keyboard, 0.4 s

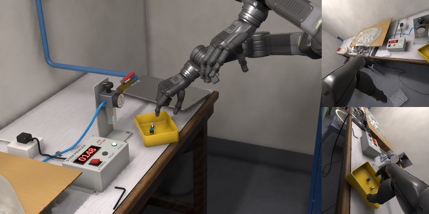R -9 700 1395, -27 96 4, -81 -21 -54, 40, tips 15 9 125, 15 84 125, 6 43 74, -10 40 66, -21 39 59. L 147 441 1098, 0 100 0, 94 0 35, 96, tips 15 12 123, 21 -106 124, 4 -106 125, -13 -107 122, -28 -104 102. Camera 1522, -2 44 90, 100 4 0

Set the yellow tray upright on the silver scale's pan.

R> d16 f2 w5 k5 e3 l3 x1
